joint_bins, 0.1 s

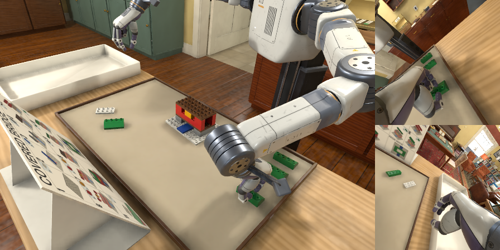R joints 93 40 -87 96 66 -69 48, 637 -138 181, 0 -1 -100, 98 21 0, 17, tips 15 30 124, 24 63 125, 7 63 125, -10 40 66, -21 39 60. L joints 76 63 -88 59 103 -112 -158, 445 533 25, 0 0 -100, 91 42 0, 7, tips 17 -32 107, 18 -62 108, 6 -44 74, -10 -40 66, -21 -39 60. Torso joints 652. Base. Camera 729 860 519, -27 -76 -59, -95 31 3

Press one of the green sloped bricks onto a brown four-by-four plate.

128 128 128 128 128 128 128 46 128 128 128 128 128 128 128 128 128 128 128 128 128 128 128 128 128 128 128 128 128 128 0 128 126 128 128 130 128 128 128 128 128 128 128 128 128 128 128 128 128 128
